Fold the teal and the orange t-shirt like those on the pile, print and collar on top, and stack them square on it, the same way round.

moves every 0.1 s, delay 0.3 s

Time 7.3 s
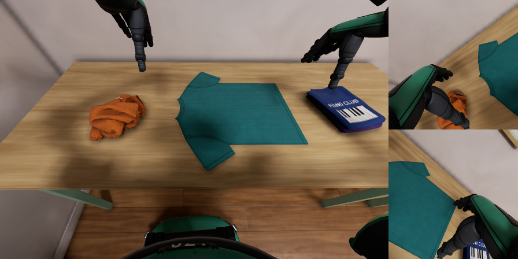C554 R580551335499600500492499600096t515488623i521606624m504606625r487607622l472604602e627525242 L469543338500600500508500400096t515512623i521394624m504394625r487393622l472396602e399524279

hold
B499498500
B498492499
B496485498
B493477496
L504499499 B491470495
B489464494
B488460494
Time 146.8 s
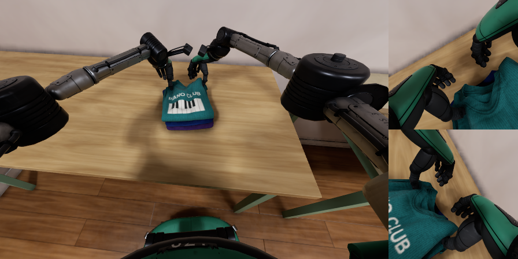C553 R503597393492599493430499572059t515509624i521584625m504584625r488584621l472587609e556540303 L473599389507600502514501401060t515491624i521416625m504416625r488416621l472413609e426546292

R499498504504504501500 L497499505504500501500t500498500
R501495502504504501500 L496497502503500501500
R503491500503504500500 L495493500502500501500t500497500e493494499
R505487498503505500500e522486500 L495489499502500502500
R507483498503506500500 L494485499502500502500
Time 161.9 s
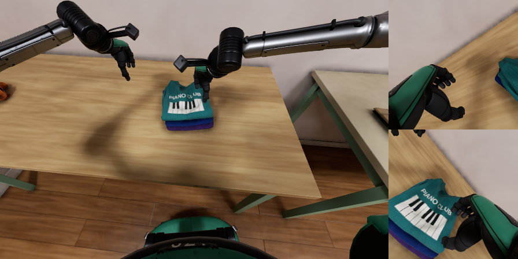C553 R508581353498600505471495596059t515510624i521584626m504584625r488584621l472587609e592513292 L439576373499600509506509401059t515490624i521416625m504416625r488416621l472413609e392537273

hold
hold
hold
hold
hold
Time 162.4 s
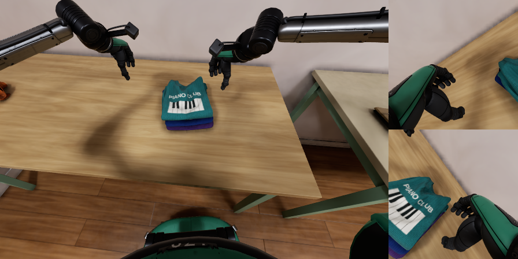C553 R521575360496600508461491592059t515510624i521584626m504584625r488584621l472587609e600513285 L439575373499600509506509401059t515490624i521416625m504416625r488416621l472413609e392536273

R497501506499497500500t500506500i500495500m500495500r500494500l501495500 L508501502499504500500t500494500i500506500m500505500r500506500l500505500
R494503512498495500500t500512500i500489500m500489500r500489500l501489500 L516503504498507499500t500489500i500511500m500511500r500511500l500511500
R491505517497495500500t500513500i500488500m500488500r500488500l500489500 L521506506498509499500t500488500i500512500m500512500r500512500l500511500
R490505520497495500500t500511500i500488500m500488500r500488500l500490500 L524507507497511499500t500489500i500512500m500512500r500512500l500511500
R489506521497494500500t500509500i500487500m500488500r500488500l500489500 L527507507497512499500t500490500i500512500m500512500r500512500l500511500
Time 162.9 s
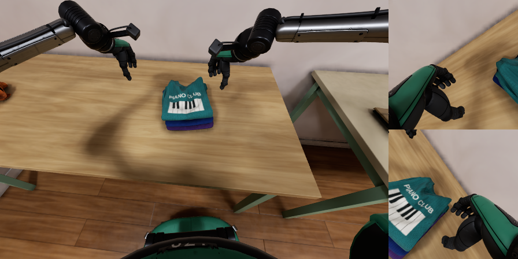C553 R520576362496600507459492591054t515512624i521581626m504582625r488581621l473584610e600513286 L441576374500600508502508400054t515487624i521419625m504418625r488419621l473417609e393537274

R489507522497493500500t500509500i500494500m500493500r500495500l500490500 L529508507497512499500t500491500i500505500m500505500r500505500l500507500
R488508522497493501500t500502500i500494499m500495500r500495500l500495500 L529509507498512498500t500497500i500505500m500505500r500505500l500505500
R488508522498493501500t500503500i500498500m500497500l500497500 L529509507498512498500t500496500m500503500l500503500e519502513
R489509521498493500500i500497500m500499500 L527509507498511499500t501493498i500506499m500503499
R489509519499493500500t501513497i499493498m500497499 L525509507499510499500t500499500i500501500m500501500
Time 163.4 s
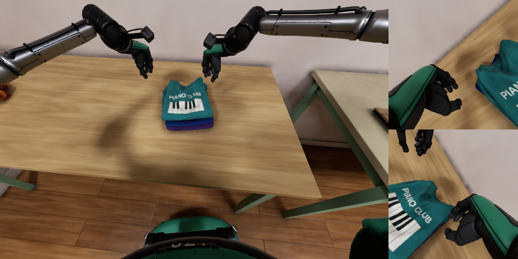C553 R515579371496600501450497586022t515527624i521564626m504565625r488565622l472567610e590517293 L453580377502600503484503401022t515472625i521435626m504435625r488435621l472432609e401539281

R489510517500494500500t500502500i499500500m499500500 L523510506499509499500t500499500
R490510515500494500500t501508498i500496499m500497499 L520509505500508500500t500502501
R491510513500494500500t499495502i500504501m500501501 L518509504500507500500
R491510511500494500500 L516510504500506500500
R493510509501496500500 L513510503500504500500
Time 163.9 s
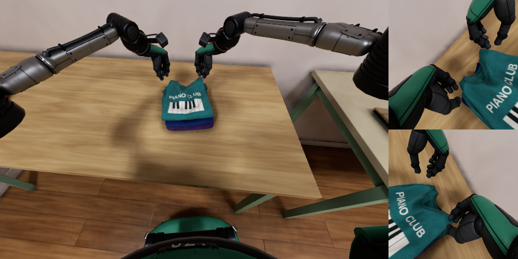C553 R507585383496600497438500579010t515535623i521560625m504562625r488563622l472564610e578525300 L469586381505600498463500407015t515468624i521438625m504437625r488437621l472435609e412541287

R495510506501497500500t500498500 L508509502501502500500
R497510503 L504509501501501500500
R499510500 L501510500
R500510499 L500510500
R501510499e500500500 L500509500
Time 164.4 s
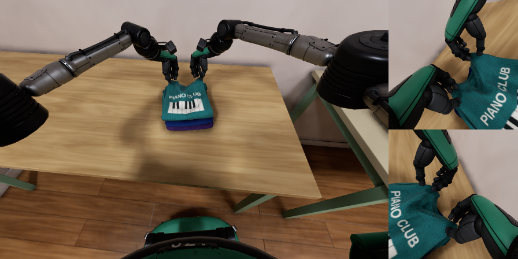C553 R504590388496600496431500573016t515532625i521562625m504562626r488563621l472564610e568532303 L476591383504600498455500411016t515469625i521438626m504437625r488437621l472435609e419543290

R500509500e498501500 L501508500
R500507500 L500508499
R500507499 L500507499
R500505500 L500506500
R500503500 L500503500
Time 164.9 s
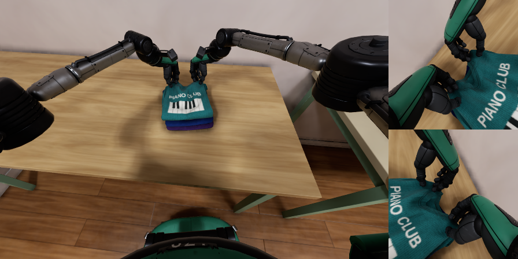C553 R503596388496600497432500573016t515531624i521562625m504562626r488563621l472564610e567534303 L476596383504600498455500411016t515469625i521438626m504437625r488437621l472435609e420546290

hold
hold
Ri501500500
hold
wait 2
R501500500
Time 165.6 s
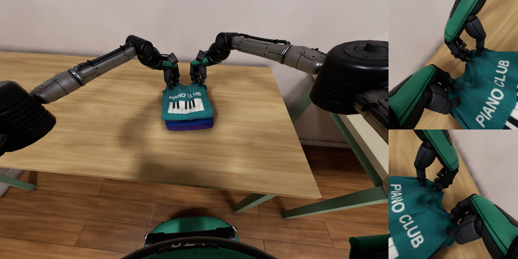C553 R503597388496600497432500573015t515532624i521562625m504562626r488563621l472564610e566536303 L476599383504600498455500411016t515469625i521438626m504437625r488437621l472435609e420547290

hold
Rt500499501
hold
Ri499500501
Ri499500500
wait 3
R501502500t500500499 L499501500
R502503500 L499502500
R503503500 L498503500
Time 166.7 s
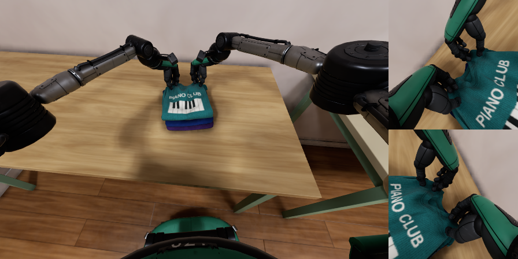C553 R504598388496600497432500573016t515531625i521562625m504562626r488563621l472564610e566536303 L476599383504600498455500411016t515469625i521438626m504437625r488437621l472435609e420547290

R503502499 L497502499
R504501499 L495501499
R504501499 L495501499
R504501498500501500500t499498501 L495501500500499500500t499500500
R504501498 L495501500i500501500
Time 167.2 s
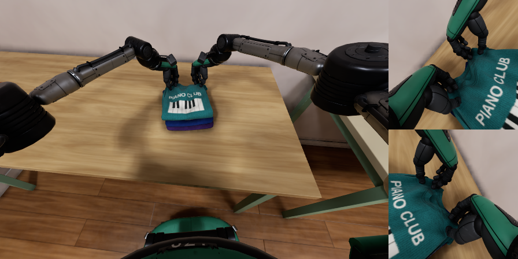C553 R505599388496600497432500573014t515533624i521562625m504562626r488563621l472564610e567536303 L475599383504600498455500411016t515468625i521438626m504437625r488437621l472435609e419547289

R505500498500502500500i501500500 L495501499500498500500
R505501498t499497501 L495500499
R505500498500502500500 L495500499499498500500i500501499e496496500
R504500499i500499500 L495500500
R504500499500501500500 L496500500500498500500t499501500
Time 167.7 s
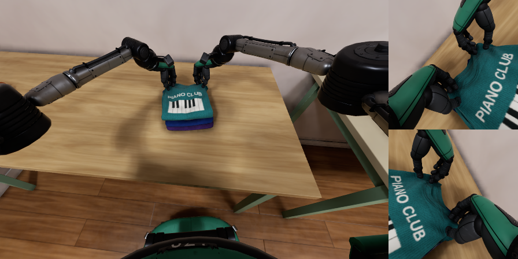C553 R507599387496600497433500575015t515532624i521563625m504562626r488563621l472564610e570535302 L472600382505600498457500410016t515468624i521438626m504437625r488437621l472435609e417548288

R503500499500501500500 L497500500m500501500
R501500499500501500500
Rt500500499i499498500
hold
Rt500501499 Li499499501
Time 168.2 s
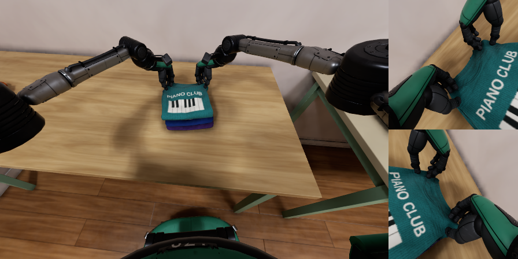C553 R509599387496600497435500576017t515530625i522563626m504562626r488563621l472564610e573535302 L470600382505600498460500409015t515468624i521439625m504437625r488437621l472435609e416546288

Rt500501500i500498499
Ri500498499
Ri500498499
Rt500501500 Lt500501500
Li501500500
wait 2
Lm501500500
R500499500t500498501i500502500m500502500r500502500l500503500 L500499500t499504500i500498500m501498500r500498500l500498500
R501492500t500492501i500508500m500508500r500508500l500508500 L499494500t499510500i500491500m501491500r500492500l500492500
R501484500t500491500i500509499 L499487500t499511500i500490500m500492500
R501479500t500494500i500507500 L500481499i500493500
R501477499t500498499i500502500e503486499 L500479499t501501500i500499500m499499500
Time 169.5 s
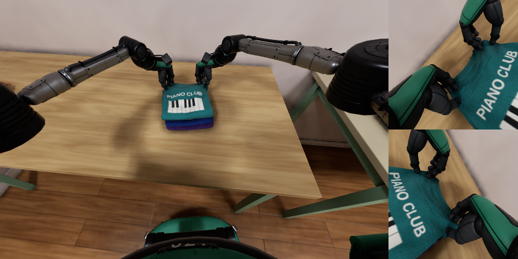C553 R509598386496600497435500576018t515530625i521563625m504564626r488564622l472566610e573534302 L470599382505600498459500409018t515470624i521437626m505437625r488436621l472434609e416546288

R502478498500501500500 L498478499t501498500
R504479497 L497479498500499500500
R507480495500502500500 L496479496501498500500
R510478493501503500500 L494478494501498500500
R512479489501504500500 L491478491501497500500
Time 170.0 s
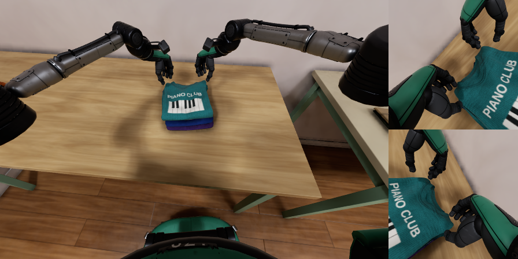C553 R510587386496600497436500577032t515523624i521570625m504570626r488571622l472572610e575529301 L469589382505600498460500408033t515477624i521430626m504430625r488429621l472428609e414543288

R515479487501505500500 L489478489501496501500
R518481484502506500500e525481486 L487479487501495501500
R520482482502507500500 L486481485501495501500e481490489
R522485479502508500500 L484484483502494501500e479489487
R524486478502509500500 L483485482502493500500e478492484
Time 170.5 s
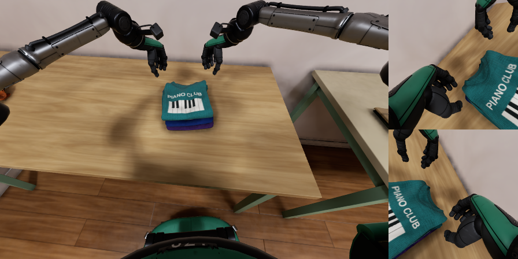C553 R516576381496600499442498581032t515523624i521570625m504570626r488571622l472572610e584522297 L465578378504600501465502406032t515477624i521430626m504430625r488429621l472428609e408539285

R525490476502509499500 L483489480502493500500
R525492477502509499500 L482490481502493501500
R525495478501509500500 L483493481502493501500
R524496479501509500500 L484495483502493501500
R521498481501507499500 L486498485501494501500
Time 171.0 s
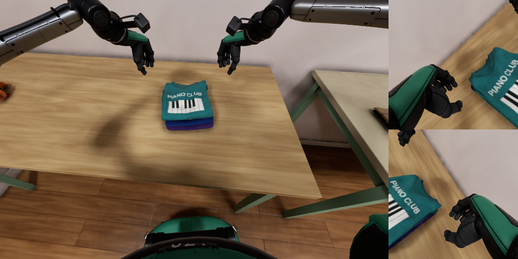C553 R529570369496600505456494589032t515523624i521570625m504570626r488571622l472572610e600514286 L456570368503600505477506403032t515477624i521430626m504430625r488429621l472428609e397535277

R517498484501506499500 L488499487501495500500
R510499491501504500500 L492499492
R503500497
hold
hold
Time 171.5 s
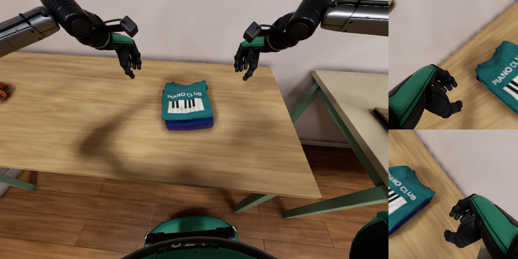C553 R540568360497600508469491595032t515523624i521570625m504570626r488571622l472572610e611514275 L448568360501600509488509401032t515477624i521430626m504430625r488429621l472428609e388534269

hold
B500502500
B501507499
B501512499
L498501500500500500500 B501517498
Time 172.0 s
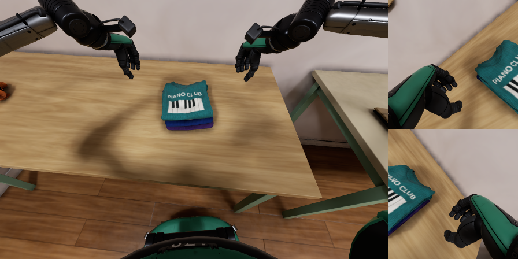C553 R541568359497600509469491595032t515523624i521570625m504570626r488571622l472572610e612515274 L448568360501600509488509401032t515477624i521430626m504430625r488429621l472428609e388534268

B502522498
B502527497
R499499500 B502531496
B503535496
B504540496
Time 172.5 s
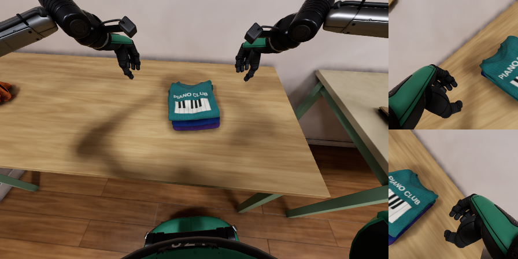C553 R541568359497600508469491595032t515523624i521570625m504570626r488571622l472572610e612515274 L448568360501600509488509401032t515477624i521430626m504430625r488429621l472428609e388534269

B504545495
B504548494
B504552494
B504555494
B505558493
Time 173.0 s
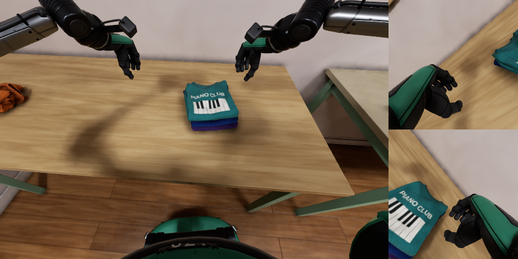C553 R541568359497600508469491595032t515523624i521570625m504570626r488571622l472572610e614515274 L448568360501600509488509401032t515477624i521430626m504430625r488429621l472428609e390534268

B505561493
B505564493
B505566493
B506567492
B506569492
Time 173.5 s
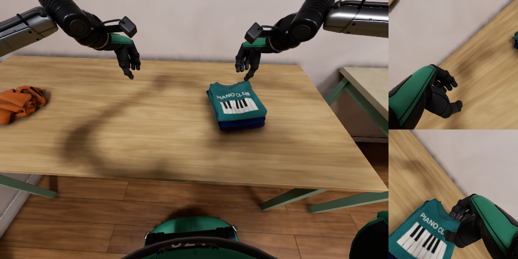C553 R541568359497600508469491595032t515523624i521570625m504570626r488571622l472572610e615515274 L448568360501600509488509401032t515477624i521430626m504430625r488429621l472428609e391534268

B506570492
B506571492
B506571492
B506571492
B506570492
